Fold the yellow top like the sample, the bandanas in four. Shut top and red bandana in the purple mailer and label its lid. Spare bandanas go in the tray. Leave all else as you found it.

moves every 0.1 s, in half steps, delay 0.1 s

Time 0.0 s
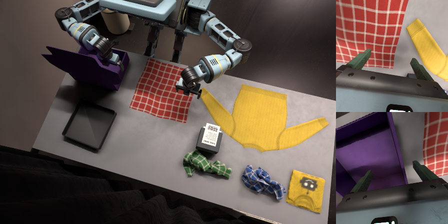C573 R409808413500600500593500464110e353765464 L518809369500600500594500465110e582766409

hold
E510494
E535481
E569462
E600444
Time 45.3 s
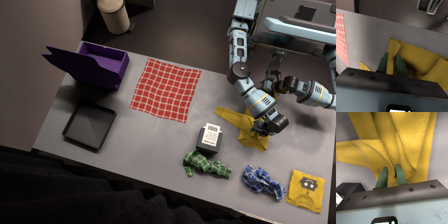C573 R609830321478597506594523473022e580775383 L618830378447584515580555477022e719793347

R501466502499502496503 L527470486495500485500
R495472506498502494500 L526472484495500483500
R490474509498504494500 L523474480495500485504
R485478511498504494500 L521476479495500485500
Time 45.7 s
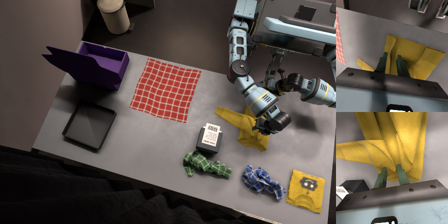C573 R609823321482598505594519472028e578771383 L623823375457589512586545475026e719785346

R485482511498502494500 L520478477496500487500
R486488510499502496500 L517484480497500490500
R490492507499502496503 L512490486498500492500
R493496504
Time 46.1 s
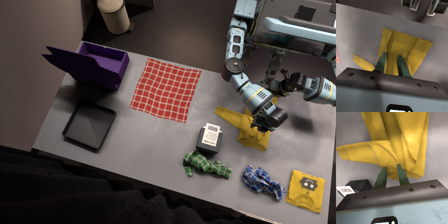C573 R606818324485599504594515470028e571769385 L627819371465593510590536474030e720780346

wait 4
L500500500
hold
hold
R490500507 L511498488499504498500
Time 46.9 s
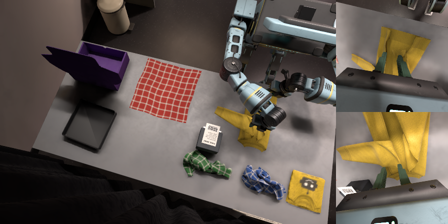C573 R605818324487599504594514469031e569769385 L628818370467594509590534474030e719779346

R477500515499502498500 L524496476498508494500e518490503
R465500521499502496500 L537494464495514491500e526486504
R454500529499502496500 L547494454493518490503e535488506
R445500538500504494500 L555492441492522488500
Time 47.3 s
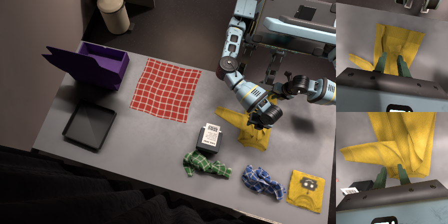C573 R601818327488599503594513468031e562769387 L633817366471595509590530468030e723777346

R438502542500506492500 L561492433491526484500
R436502543498504492500 L560492429491528484500
R438502542498504492500e428500545 L558492430491528484500
R443500538500506492500 L552494432490528482500
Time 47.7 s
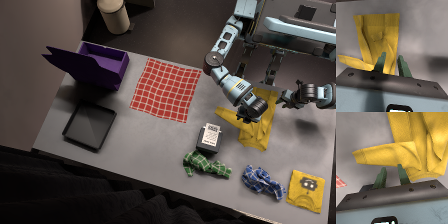C573 R588818335493600502593507465031e545770396 L645816352482598508585519450033e731776348

R447500537500506494500 L545496436490528482500
R454502533498504494500 L536496439488530483500e498484501
R457504530498504494500 L530498441489530485500e494484500
R460506527501504496500 L522500443493530492500e498490501
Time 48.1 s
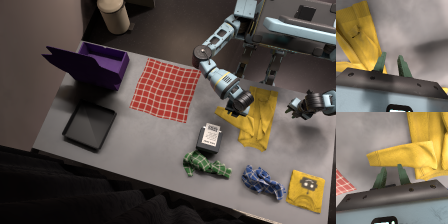C573 R576818343498600500592502462031e533771405 L656814338496600503573505432033e732773349

R464510526 L519500444497532497500e500502500
R467518523500502500500 L517502447500534500500e498504499
R469522522 L515502447500536500500
R473526521500502500500 L512502450498534501500
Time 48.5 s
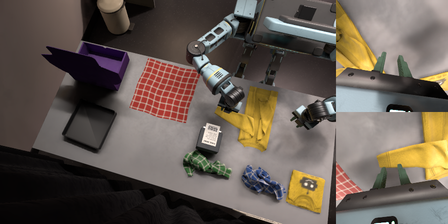C573 R568821349500600500592500460031e526772413 L660814326500600501555501417033e732773349

R476528518500502500500 L507504454498532501500
R481528514 L500504460500528500500
R486524510500502500500 L498504467500524500500
R492518507 L497504478498518501500
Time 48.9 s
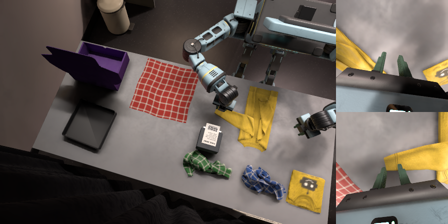C573 R563827353500600500591500459031e522775418 L662815316500600501534500406033e730774348

R495514504 L497502484498512501500
L498500492500506500500
hold
hold
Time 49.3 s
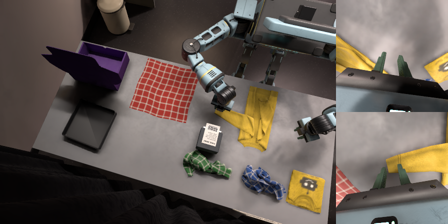C573 R562830354500600500591500458031e521777419 L662815312500600500524500403033e728774347

hold
R502508499500502500497
R503516497500504500496
R503520495502504499500
R503518495
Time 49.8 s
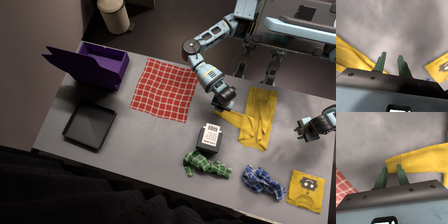C573 R562831353500600500590500457027e521778418 L662815312500600500524500403033e728774347

R501512498500502500500
hold
hold
R500500500
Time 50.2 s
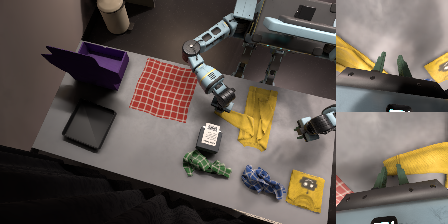C573 R562834353500600500589500455027e521779418 L662815312500600500524500403033e728774347

R500504500
R500508500
R500510500
R500510500
R500510500
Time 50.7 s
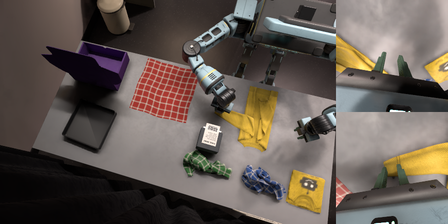C573 R562835353500600500589500455027e521780418 L662815312500600500524500403033e728774347

R500508500
R500508500 L499502498
hold
hold
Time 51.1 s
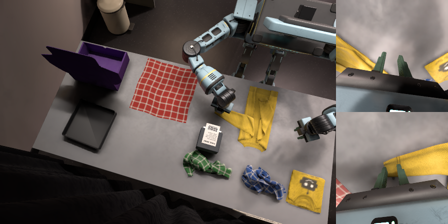C573 R562836353500600500589500455027e521780418 L662815312500600500524500403033e728774347

R502508499500500500490
R506508498500500500490
R510508497501500498491
R509506495
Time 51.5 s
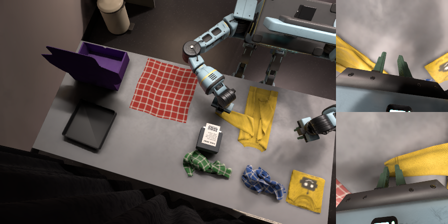C573 R563836352499600500589501455016e522780417 L662815312500600500524500403033e728774347

R509506495500500500495
R508508498500500500495
R506508498
R504506499
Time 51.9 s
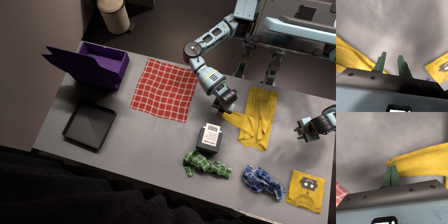C573 R564836352500600500589500455000e523780416 L662815312500600500524500403033e728774347

hold
hold
R502496501500498500500 L500500500
R501488502500496500522
R500486500
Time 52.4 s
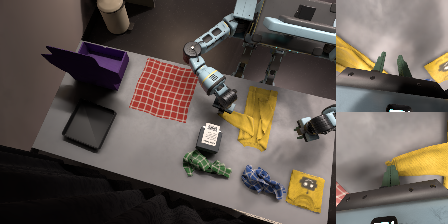C573 R565835352500600500590500456000e523780416 L662816312500600500524500403033e728774347

R500488500500500500536
R502494499
R504496499
hold
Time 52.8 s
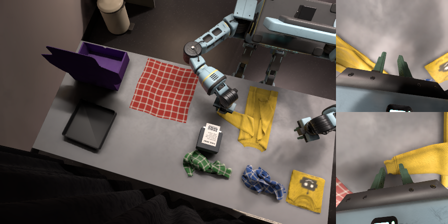C573 R565833352500600500590500456038e523779416 L662815312500600500524500403033e728774347

hold
hold
R501504498
R507510496
R511514495
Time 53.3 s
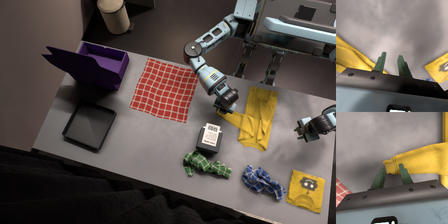C573 R566833351500600500590500456038e523779415 L662815312500600500524500403033e728774347

R510514493
R506512494
R504510499
R502508499
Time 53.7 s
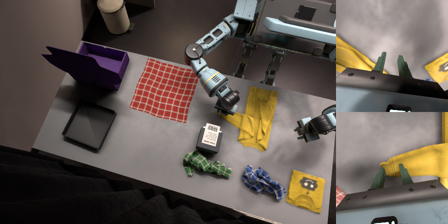C573 R567836350500600500590500456038e524780414 L662815312500600500524500403033e728774347

R500510500
R501508502
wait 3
R502506499499500498494
R506506498
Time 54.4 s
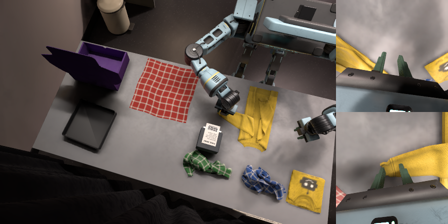C573 R567836350499600500590500456038e524780414 L662815312500600500524500403033e728774347

R508508498502500499490
R508508498502500499500
R508506498499500498492
R506506498
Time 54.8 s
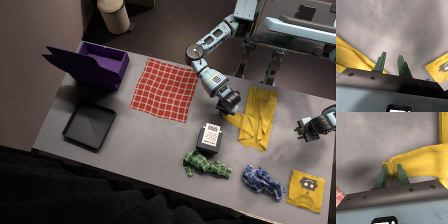C573 R569836349500600500590500456022e525780413 L662815312500600500524500403033e728774347

R506508498500500500495
R508508498
R506506498502500499494
R505506496
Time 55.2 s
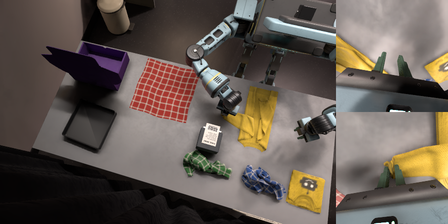C573 R570836349500600500590500456010e526780412 L662815312500600500524500403033e728774347

R505508496500500500495
R506508498500500500495
R504506501
hold
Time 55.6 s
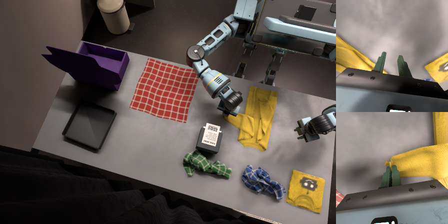C573 R571836348500600500590500456004e527780411 L662815312500600500524500403033e728774347

hold
R502508499499500498490
hold
hold
R503498503502496499500
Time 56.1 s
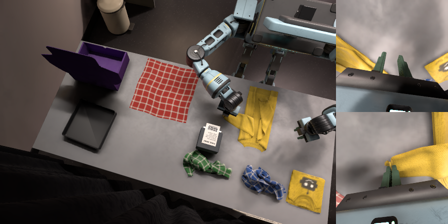C573 R571836348500600499590500456003e527780411 L662815312500600500524500403033e728774347

R507486504502492499500
R514470504502486499500
R518458505500482500500
R525450507498478501500
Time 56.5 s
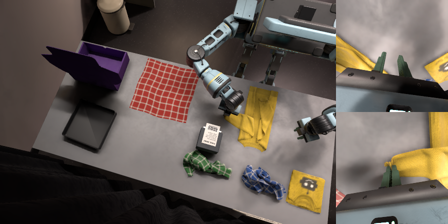C573 R573833349500600501592500461003e527779411 L662816312500600500524500403033e728774347

R530448510499474502500
R535452510497470503500
R538454509497468503500
R541462511497468503500
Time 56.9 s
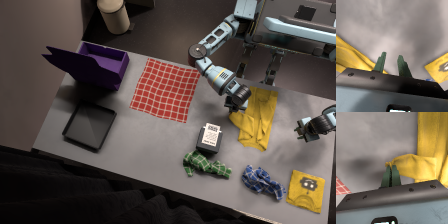C573 R579822350499600499598501479003e529774409 L662815312500600500524500403033e728774347

R541470511495468504500
R539476511495468504500
R536480510494468506500
R536486510494468506500e514484490
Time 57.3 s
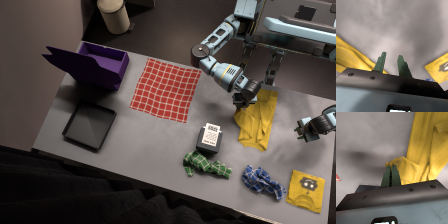C573 R588815353497600495600503503003e532770406 L662815312500600500524500403033e728774347

R536488510494468506500e515482489
R536494510495468506500
R537500512496468507500
R537508512494470508500
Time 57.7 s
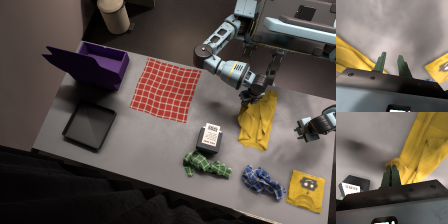C573 R596812355494599489596509527003e535767403 L662815312500600500524500403033e728774347

R537514512493470511500
R536522510495468510500
R536526510495468510500
R537528512494470508500
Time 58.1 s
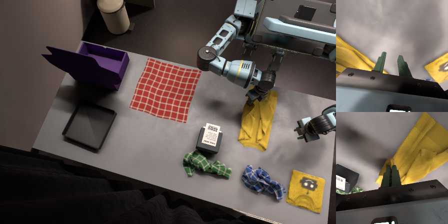C573 R604815357490598483586517547003e540767400 L662815312500600500524500403033e728774347

R537528512495470510500
R535530510495470512500
R534532508496470514500
R534532508496472514500
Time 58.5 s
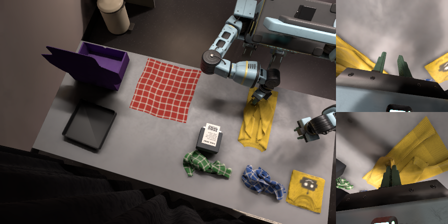C573 R611821359487596476572526564003e545769396 L662815312500600500524500403033e728774347

R532534509496472514500
R528532508498476513500
R523528508497480511500
R516522505498484507500
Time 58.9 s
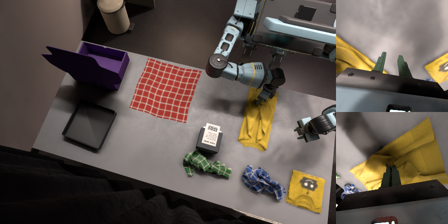C573 R618828361482594471554534577003e553771391 L662815312500600500524500403033e728774347

R512514505499488504500
R505508503
hold
hold
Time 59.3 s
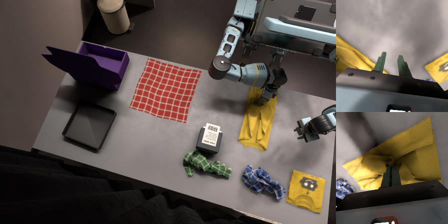C573 R621832362481593468546537581003e556772390 L662815312500600500524500403033e728774347

hold
R500498500498500501510
R503496503499500498521
R508496514508500493500
R514496527519500488500
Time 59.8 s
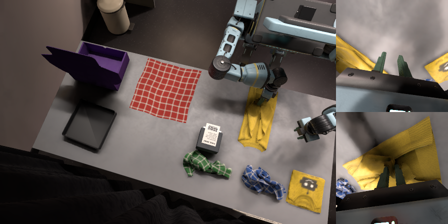C573 R621832362481593468546537580024e556772390 L662815312500600500524500403033e728774347

R519496534523500487500
R519496536521502487500
R514488531515508489500
R507480523514514490500
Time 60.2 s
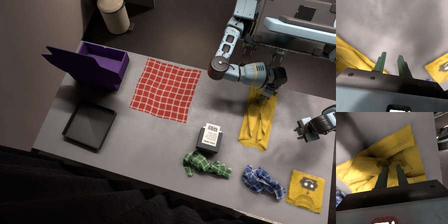C573 R625831369490598482550521584024e554774390 L662815312500600500524500403033e728774347

R502476514510514493500
R498476507507512496500
R497484503e495486504
hold
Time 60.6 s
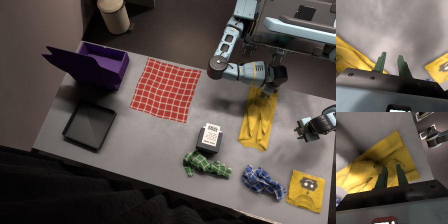C573 R626826373494599490558511580024e553773391 L662815312500600500524500403033e728774347

R500500500
hold
hold
R496498499501504498500 L500500500500502500500
R489494497501510498503 L498500499
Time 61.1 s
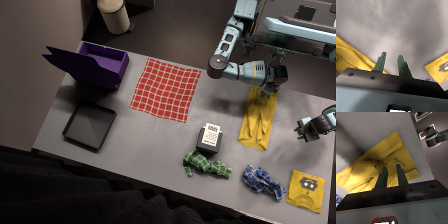C573 R625825373494599490559511580024e553772391 L662815312500600500524500403033e728774347

R482492495501516498500 L495500497500502500500
R477488494502520499504 L495500497500504500500
R471486494501526498500 L494500495500506500500
R467484493501532498500 L494500495500506500503
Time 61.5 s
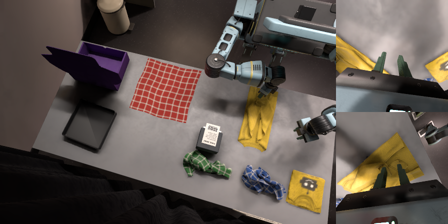C573 R622824372495600492567509573029e550772393 L661815312500600500522500402033e727774347

R464482492503534497500 L493502496500504500500
R464482490503532497500 L493502496498504501500
R465484488503532497500 L491502497498506501500
R467486487503534497504 L491500497500506500500
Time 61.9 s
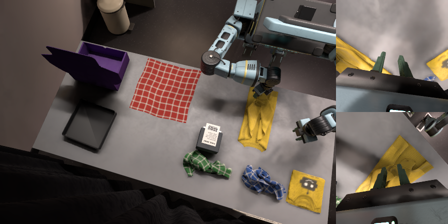C573 R614820370496600495583506555029e544771397 L659816311500600500519500402036e725774347

R469486487503534497500 L491500497500506500500
R471488486501534498503 L493502496500506500500
R473490485501534496500 L490502495500506500500
R474492483503534495500e487492512 L490502495500504500500
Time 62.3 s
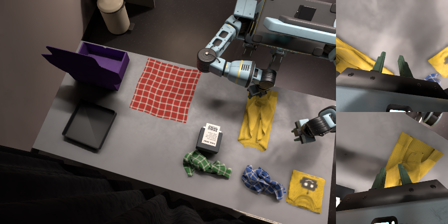C573 R608817367497600498595503532035e539770400 L658816310500600500514500401036e723774347

R477496480503532497500 L491500497500504500500
R479498479501532498500 L493500496500506500500
R482498481501534498500 L491500497500506500500e492492500
R483500478500534500500 L489502497500506500500
